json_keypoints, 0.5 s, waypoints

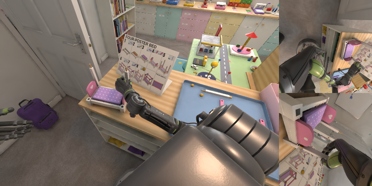R 518 -286 158, 61 -76 -19, 78 62 1, 14, tips 15 32 124, 24 61 126, 6 62 125, -10 42 57, -22 42 52. L 504 174 247, -24 -96 -18, -18 -14 97, 96, tips 15 12 123, 21 -106 124, 4 -106 125, -13 -107 122, -28 -104 102. Base. Head -37 49. Camera 84 -46 620, 52 -39 -76, -61 -80 0
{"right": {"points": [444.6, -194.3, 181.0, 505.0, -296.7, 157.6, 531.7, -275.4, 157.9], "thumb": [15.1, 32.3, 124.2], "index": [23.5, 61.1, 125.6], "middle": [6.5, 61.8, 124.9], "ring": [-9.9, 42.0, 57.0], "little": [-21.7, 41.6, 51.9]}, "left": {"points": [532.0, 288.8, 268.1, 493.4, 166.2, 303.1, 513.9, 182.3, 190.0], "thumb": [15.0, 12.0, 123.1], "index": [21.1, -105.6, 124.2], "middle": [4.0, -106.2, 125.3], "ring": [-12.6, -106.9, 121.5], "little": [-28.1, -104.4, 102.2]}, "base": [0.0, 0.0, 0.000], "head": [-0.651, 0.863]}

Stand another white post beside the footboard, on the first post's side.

{"right": {"points": [444.3, -194.0, 174.2, 510.1, -292.0, 150.9, 525.8, -279.5, 151.0], "thumb": [16.0, 40.9, 122.0], "index": [23.0, 56.3, 124.5], "middle": [6.3, 59.7, 124.3], "ring": [-10.0, 41.9, 57.1], "little": [-21.0, 40.3, 53.1]}, "left": {"points": [530.6, 289.2, 267.6, 494.0, 166.0, 303.1, 513.8, 182.1, 189.9]}, "base": [-0.1, 0.0, 0.000]}
